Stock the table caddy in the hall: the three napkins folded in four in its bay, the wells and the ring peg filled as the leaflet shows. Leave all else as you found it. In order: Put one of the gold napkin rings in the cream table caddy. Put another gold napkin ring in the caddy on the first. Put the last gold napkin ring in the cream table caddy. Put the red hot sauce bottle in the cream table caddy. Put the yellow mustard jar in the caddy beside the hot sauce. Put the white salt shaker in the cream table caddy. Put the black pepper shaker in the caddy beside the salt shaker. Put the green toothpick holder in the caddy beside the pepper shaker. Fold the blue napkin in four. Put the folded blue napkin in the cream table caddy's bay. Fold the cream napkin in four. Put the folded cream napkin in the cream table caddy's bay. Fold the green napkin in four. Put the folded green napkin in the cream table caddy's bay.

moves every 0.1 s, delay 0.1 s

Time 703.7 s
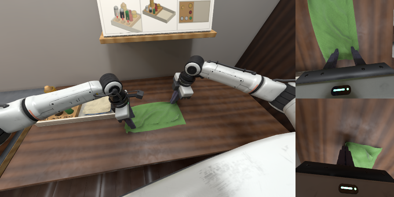C549 R536622347487598512515514402002e607557297 L481624316517599503514501401051e408552270 E481549

L500503497
hold
hold
hold
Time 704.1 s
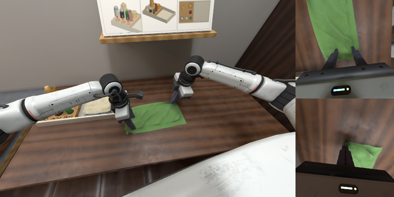C549 R536622347487598512515514402002e607557297 L481624315517599503515500401055e408552270 E481549

R500500503500500500510 L500500499500500500497
R499500507500500500513 L500497499
R498500508 L500494499
R499500508500500500513 L500493500500500500505
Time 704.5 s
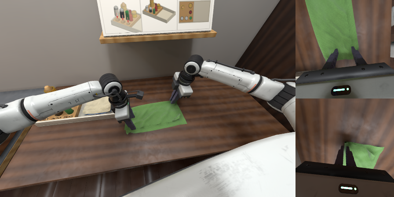C549 R536622349487598512515514402015e607558297 L481623314517599503515500401055e408552270 E481549

R499499508 L500493500
R498499508500500500507 L500493500
R498500508 L500493500
R499500507 L500494500
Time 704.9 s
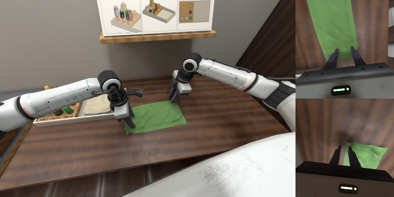C549 R536622352487598512515514402029e604558299 L481620314517599503515500401050e408550270 E481549

R500500504 L500496500
hold
hold
hold
R500497500501500499505 L499497503500498500493
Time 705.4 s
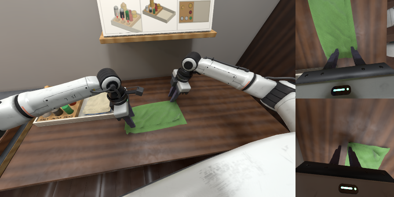C549 R535622354487598512515514402029e603558300 L481618314517599503515500401050e408549270 E481549

R500493499502500499507 L497494506500495500500
R500488497503498499500 L496490509501491499500
R500486495503496498509 L496489511501487499500
R500488493504492496500 L497491511501485499500
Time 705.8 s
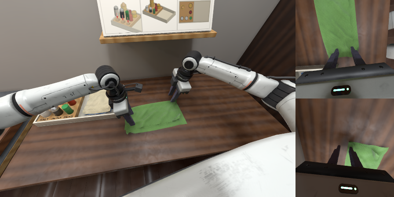C549 R535619353488598515516517403036e604557299 L480616317517598504522500403050e407548270 E481549

R501491490504489495500 L497494511501484499500
R501494488504487496500 L497496511501483500500
R501495488504485496505 L497497510501483500500
R501496488504485495500 L497497510501483499500
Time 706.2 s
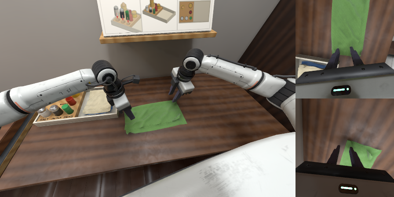C549 R536614349492598520535522409045e607555298 L479612322516598510548501413043e407547271 E481549

R500495488504485495500 L497497510502484499500
R500496488504485495500 L497498509502484499500
R500497489504485495500 L498498508501484500500
R499499489503485495500 L499499507501485500500
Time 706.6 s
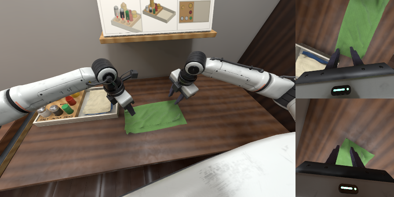C549 R536612344494597524554524419044e608554297 L477611326515598516567502425043e407546271 E481549

R497500489503485495500 L499500507501486499500
R496500489503485494500 L499500506501486499500
R496500490503485494500 L499500505502486499500
R497500490503485495500e500496501 L499500505502486499500
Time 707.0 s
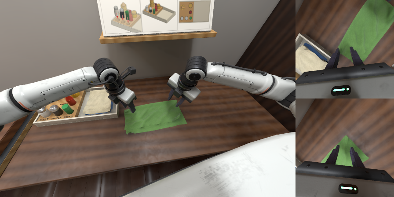C549 R535612339496596528573522436044e609554297 L477611329511597520582502443043e408547271 E481549

R497500490504485495500 L498500505501486500500
R496500490503485494500 L499500506501486500500
R497501489503485494500 L499500506501486499500
R496501490503485495500 L498500505501487499500
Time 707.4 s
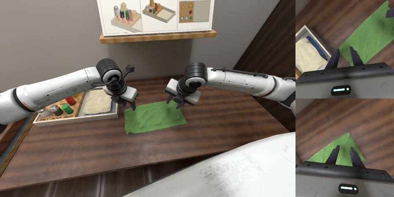C549 R533612335497595532588518456044e609553297 L476611332507597524592502462043e410547272 E481549

R496501490503485495500 L499499505501487499500
R496500489503484495500 L499500505501486500500
R496500489503484494500 L498500505501486500500
R497501490503485494500 L498500505502486499500
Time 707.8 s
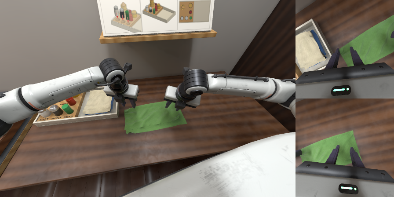C549 R531612330496593537597512479044e609553297 L476611334503596526598502482043e412547273 E481549

R496500490504485495500 L499500505501486499500
R495500489503486495500 L499500505501487500500
R493501490503487495500 L499500505501488500500
R487503490502489496500 L499500505501490499500
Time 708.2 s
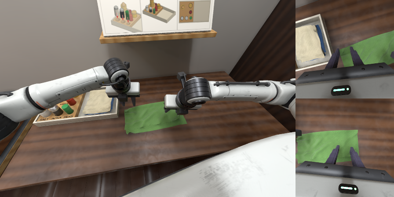C549 R530612325495591540600504503044e608554297 L475611336498596528600501504043e414547274 E481549

R482506490501493497500 L500500504500494499500
R476508490501497499500e474511515 L501501504500497500500
R472509490 L501501504
R471508490500500500500 L502501504499500500500
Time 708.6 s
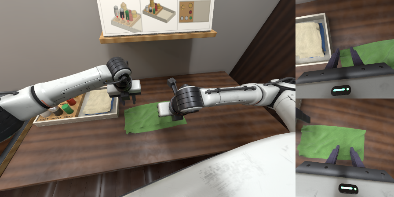C549 R522615321494591542599500514044e600558302 L475611338496596528599500514043e417548275 E481549

R474508491 L502501504
R481506494 L501500503
R488504496 L500500502
R494502498
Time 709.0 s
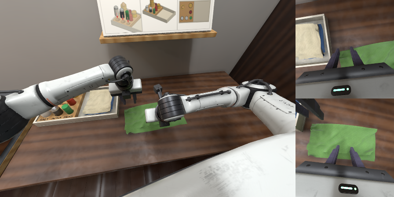C549 R511618317494591542599499514044e587564307 L476611340496596527599500515043e419547276 E481549

hold
hold
R500501499
R500506497
R501512495
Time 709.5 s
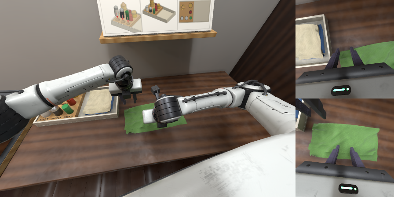C549 R509618317494591542599500514044e585565307 L476611340496596528599500514043e419547276 E481549

R501510496
R500504500
R500501500
R500500500500500500494
